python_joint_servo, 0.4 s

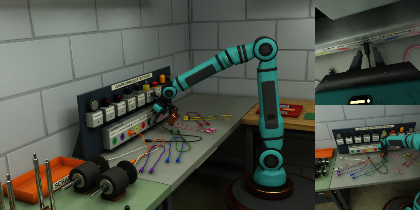R joints -30 0 118 -16 34 -151, 649 295 66, 50 11 -86, 21 -98 0, 32. Camera -695 1761 668, 64 -72 -25, -75 -65 -5
arm.servo_j([-0.518, -0.009, 2.063, -0.281, 0.590, -2.642])
arm.gripper.move(0.032)

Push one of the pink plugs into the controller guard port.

arm.servo_j([-0.576, -0.052, 2.069, -0.474, 0.743, -2.203])
